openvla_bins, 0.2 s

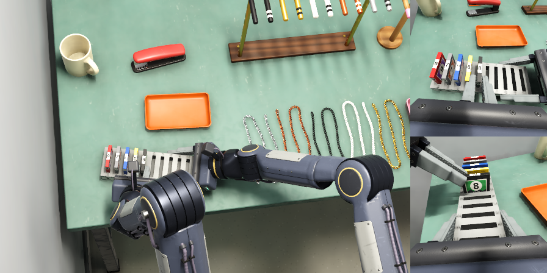R -85 83 1701, -90 9 44, 9 -92 39, 77. L -153 84 1642, 3 -41 91, 100 9 1, 11. Camera 1624, 5 -38 -92

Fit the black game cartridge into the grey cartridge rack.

127 128 128 128 129 128 157 128 126 132 128 128 128 26
